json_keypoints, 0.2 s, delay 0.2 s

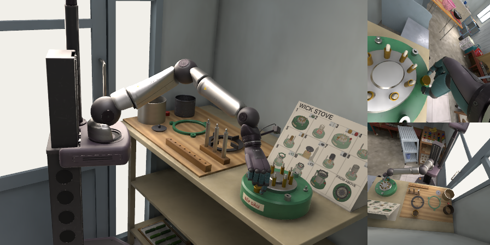R 556 -376 91, 0 2 -100, 6 -100 -2, 24, tips 15 19 125, 15 72 126, 7 44 67, -10 42 59, -22 40 54. Base. Camera 6 -1458 776, 23 90 -37, 97 -22 6
{"arm": {"points": [555.9, -378.5, 210.7, 554.2, -354.4, 91.1, 557.0, -398.4, 90.4], "thumb": [14.9, 19.1, 124.6], "index": [15.0, 72.2, 125.6], "middle": [6.8, 44.1, 67.4], "ring": [-10.4, 41.7, 59.1], "little": [-22.2, 39.7, 53.8]}, "base": [0.0, 0.0, 0.000]}

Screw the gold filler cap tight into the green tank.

{"arm": {"points": [556.9, -376.5, 211.5, 539.0, -363.2, 91.7, 573.4, -388.1, 91.3], "thumb": [15.0, 21.0, 124.7], "index": [15.0, 72.6, 125.6], "middle": [6.0, 44.2, 72.5], "ring": [-10.4, 40.9, 64.4], "little": [-21.7, 39.5, 58.3]}, "base": [0.0, -0.2, 0.000]}
